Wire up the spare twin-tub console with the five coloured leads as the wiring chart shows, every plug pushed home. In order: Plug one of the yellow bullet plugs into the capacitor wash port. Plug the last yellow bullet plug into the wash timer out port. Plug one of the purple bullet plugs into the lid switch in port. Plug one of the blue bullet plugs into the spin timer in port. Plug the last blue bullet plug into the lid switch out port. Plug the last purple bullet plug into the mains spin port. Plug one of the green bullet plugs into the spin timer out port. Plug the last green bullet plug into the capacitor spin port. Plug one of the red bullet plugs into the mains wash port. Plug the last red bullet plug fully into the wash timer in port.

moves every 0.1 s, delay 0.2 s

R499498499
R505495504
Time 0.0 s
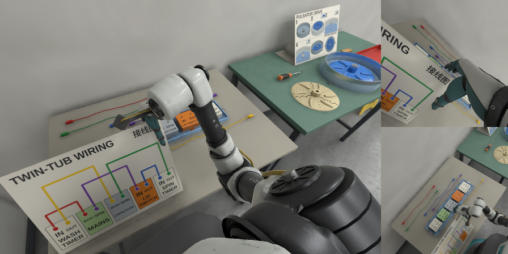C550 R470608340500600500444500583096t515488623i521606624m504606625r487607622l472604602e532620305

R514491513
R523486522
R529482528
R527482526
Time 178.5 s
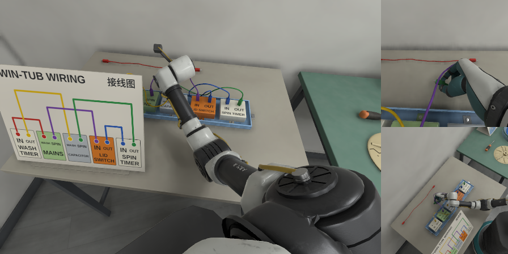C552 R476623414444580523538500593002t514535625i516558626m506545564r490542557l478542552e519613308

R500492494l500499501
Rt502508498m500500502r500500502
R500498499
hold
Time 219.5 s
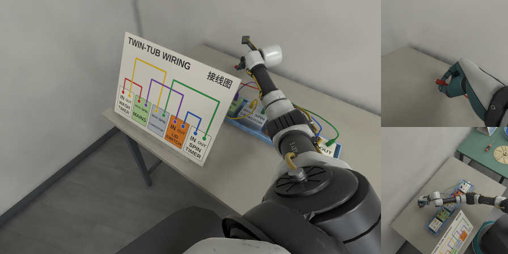C552 R560625438462588528536486592003t515534625i516558625m507545566r490542559l478541553e567592320

R482492495507473487500
R482491494508473488500
R481491492509473488500
R481490490509472489500t502507498
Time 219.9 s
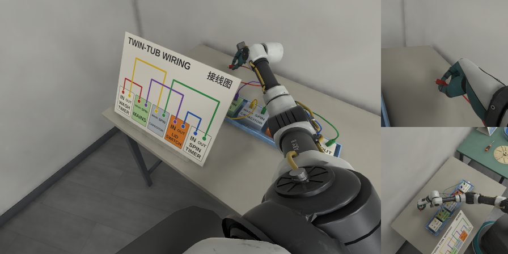C552 R553622437469592523494474597003t515534625i516558625m507545566r490541559l478540553e568590322

R481489489509472490500t502506498
R481488488510472490500t502507498i501494498
R481489487511472491500t501508498i501492498m500500499r500501499l501501499
R481489486513472492500t501509497i501491497r500501498
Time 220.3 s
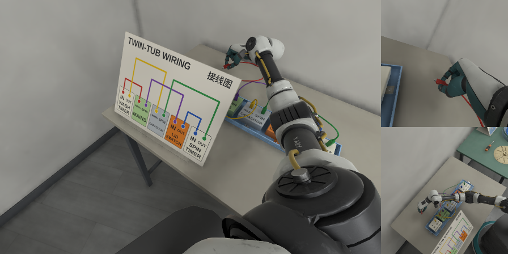C552 R545619434475594524453466582003t516534624i516559625m507545566r490541559l478540553e568587323

R482490485514472493500t501510497i502490497m500500498l500501498
R483491485514473493500t501512497i502488496r500501498
R483491486515473493500
R484492485516473494500t501512496
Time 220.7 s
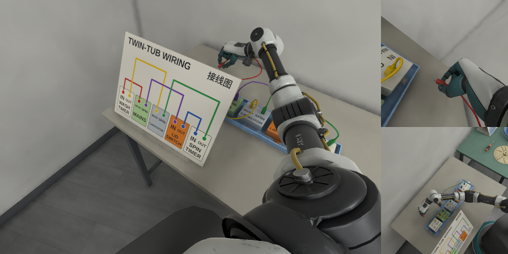C552 R537616429475592531422462549002t517535624i516558625m507545564r490542557l478542552e569585324

R485493484517473494500t501510497i501490497m499500499
R487493483517474494500t501508497i501491497
R488494482517474494500t500507498i501492497
R489494482517474494500t501508498i502490497
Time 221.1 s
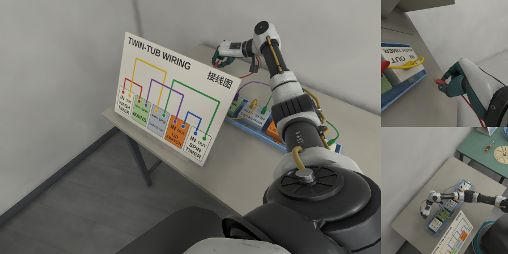C552 R530613424469585542407463506002t517535624i516559626m506545563r490543556l478542551e568583325

R489495481517474495500i501492498
R489495481517474496500i501491497
R491496481517474496500t501510496i502490496
R492497481518474497500t501512496i502488495
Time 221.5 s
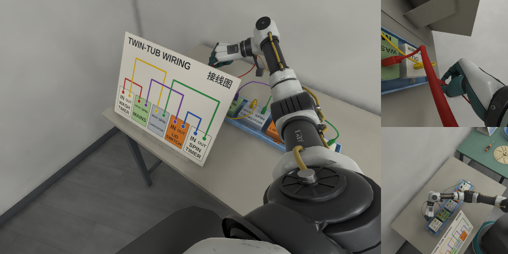C552 R525611417458577548410475464002t517535625i516558626m506545563r490543556l478542551e567583326

R492500482516476498500i502488496
R492502484514478499500
R492505487512482500500t500510497i501490497
R492510491509486500500t500506499i501494498
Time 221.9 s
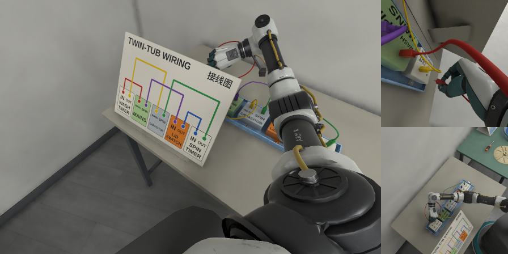C552 R521611410444567548429491430002t517535624i516558625m506545563r490543556l478542551e564583327

R493512495505492500500t500505499i501495498m500500501r500500501l501500501
R494511498502496500500m500500502r500499502l501499502
R497506499m500500503
hold
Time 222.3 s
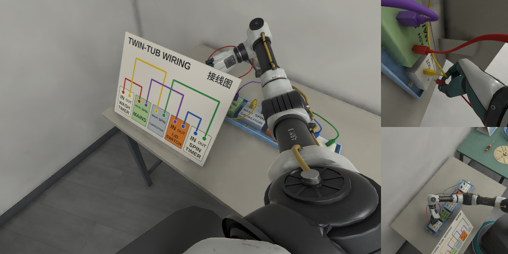C552 R518615408435561545443499418003t516534625i516558625m506545563r490543557l478542552e560584329

hold
hold
hold
hold
R499499498504500498500t501507498i501493498r500500501
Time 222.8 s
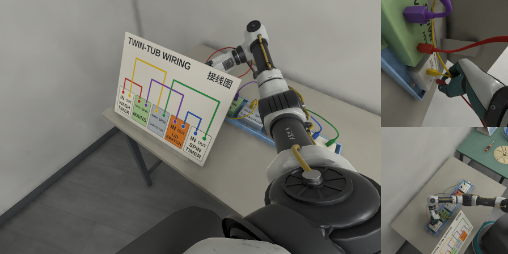C552 R518617408435562545443499418003t516534625i516559625m506545566r490542558l479541553e559584329

R498501498507500496500t501508498i501492498r499500500
R498502497507500495500m500500499r500500499l500500499
R498501497507500496500
R499501498505500498500l500501499
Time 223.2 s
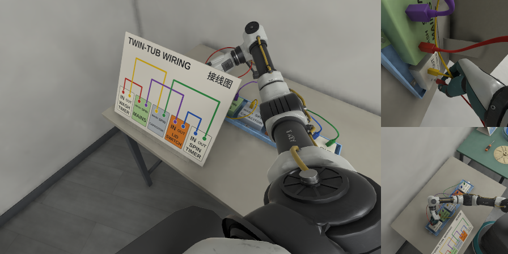C552 R517618408438561549443508418002t517535625i516559626m506545565r490542558l479541553e562586327

R499501498t499509497m500500499r500501499
R499501498
R499502498
hold
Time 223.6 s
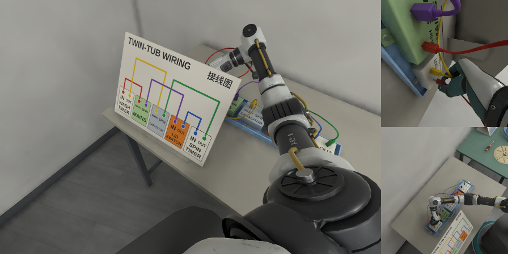C552 R517619408439560552444513418002t516535624i516559626m506545564r490543557l478542552e563588325

R500500498
R500500498i502490497
Ri502491497
Rt501510497i502489496m500500499
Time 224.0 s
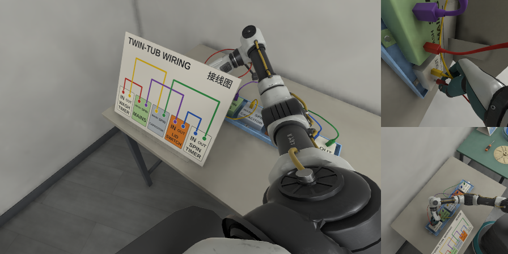C552 R517620408439560551444512418002t515535624i516559626m506545564r490543557l478542552e563588325

Rt501512497i501488496r500500499l500500499
Rt502513496i502486495
Rt502515495i503485495
R500499499t503520492i504479492
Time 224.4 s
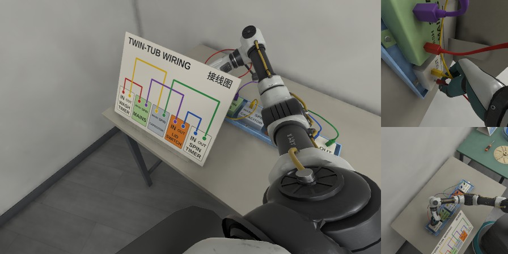C552 R517620408439560551444512418001t515536624i516559625m506545563r490543556l478542551e563588326

R501500500499500501500t504531485i506469484l501500501
R502501502498501502500t505535482i505464479
R502502502498501501500i505463479
R501502501l500500499
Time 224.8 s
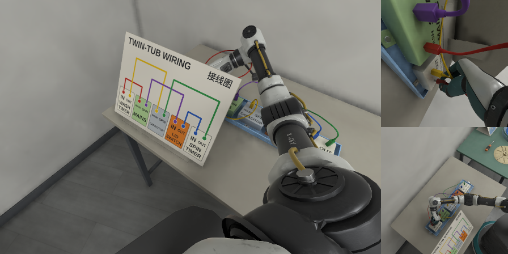C552 R517620409438560551443510418000t515538624i516559626m506545563r490543556l478542551e562587327

R501504501t505535482
R501505501
R501506501
R500507501500501499500
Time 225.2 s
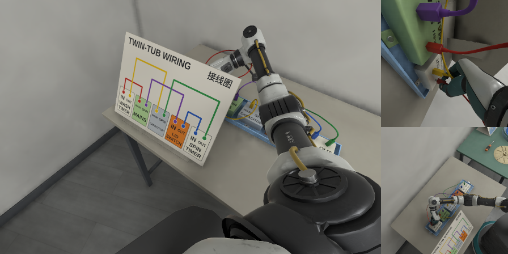C552 R518620409437560550443509418000t514538624i516559626m506545563r490543556l478542551e561587328

R500507501500505499500
R500508501500510499500
R500508500500512499500
R500508500500511499500
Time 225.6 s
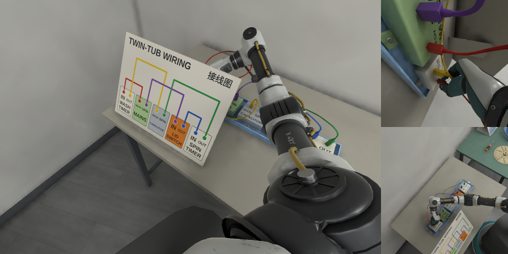C552 R518621410441560554438509422000t514538624i516559626m506545563r490543556l478542551e564589326

R500508502500504499500
R501508503500495499500
R502508504500490498500
R502508504500489498500
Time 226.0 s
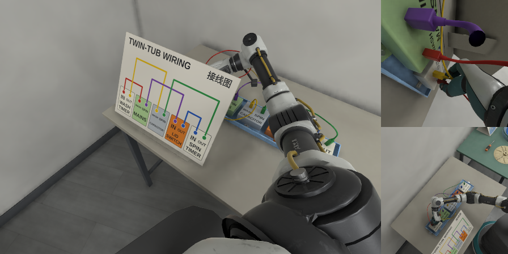C552 R518621410443559557434509425000t514539623i515560626m506545563r490543556l478542551e566590324

R501508503500493498500
R500506502500497499500
hold
hold
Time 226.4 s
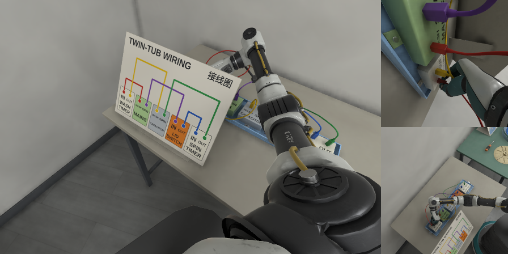C552 R518622410437559550443509418000t514539623i515560626m506545563r490543556l478542551e560586328

R500501501
R499498500
R499496500
R500495499
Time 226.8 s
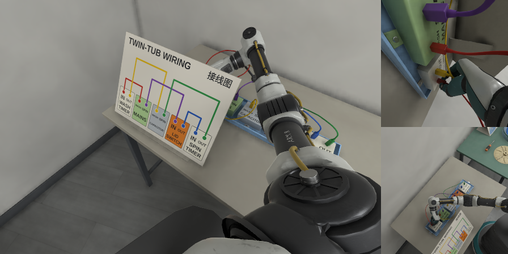C552 R518622409437560550443509418000t515539624i515560626m506545563r490543556l478542551e560587328

hold
hold
R500497499
Rt503525488i506471486m500500502r500499502l500499501
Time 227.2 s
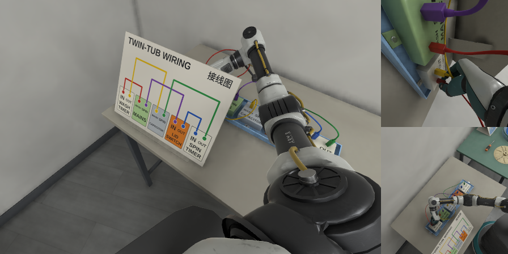C552 R518622409438560550443509418000t516539624i516560626m506545563r490543556l478542551e561587327

Rt500507497i502488496m500499507r500499504l501499503
R500498500t499494500i500501499m500499506r499499506l501498507
Rt499492501i500503500m500499509r500499504l500499505
Rt499492501
R500497499t500495501i500502500r500500502l500500502
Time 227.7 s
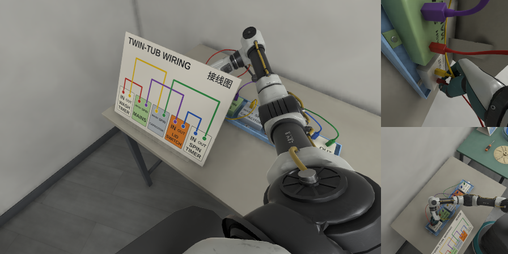C552 R518622409438560550443509418004t515534624i515563626m506543570r490541562l479539556e560587327

R501495497t500496500i499504499r500500502
R502493494501500501500t500498500r500500502
R504489492502500503500i499502500r500500502l501500501
R505485492503500505500
